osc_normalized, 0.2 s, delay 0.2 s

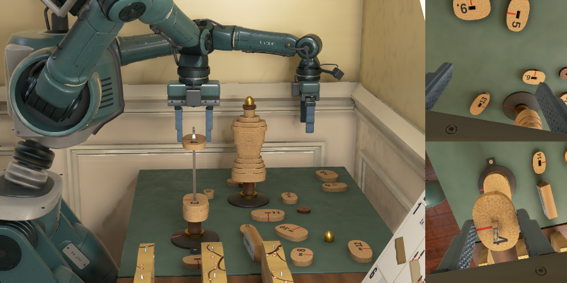R 330 -139 245, 0 3 -100, 100 -3 -1, 51. L 639 211 181, 0 0 -100, -3 -100 0, 102. Base. Camera 317 -1600 644, 4 96 -27, 100 -4 0

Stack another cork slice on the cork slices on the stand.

[0.000, -0.010, -0.004, 0.212, 0.001, 0.000, 0.12, 0.000, 0.000, 0.000, 0.000, 0.000, 0.000, -0.86, 0.000, 0.000, 0.000]
